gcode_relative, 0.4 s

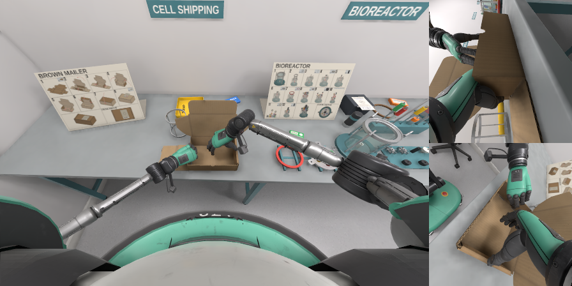R 424 -42 73, 10 -22 -97, -1 98 -22, 95, tips 13 -10 123, 21 100 126, 3 99 125, -12 100 122, -27 96 106. L 454 111 29, 80 -2 -60, -16 96 -23, 0, tips 8 -39 124, 17 -48 124, 7 -45 62, -10 -43 56, -22 -41 51. Base. Head 0 54. Camera 79 0 640, 57 0 -82, 0 -100 0

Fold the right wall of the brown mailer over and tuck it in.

T1 G91 G1 X-0.3 Y-0.1 Z-5.6 A0.0 B0.0 C0.0 S83.2
T1 M100 (thumb) 2.3 3.8 1.1
T2 G91 G1 X0.0 Y0.0 Z0.0 A0.0 B0.0 C0.0 S0.3
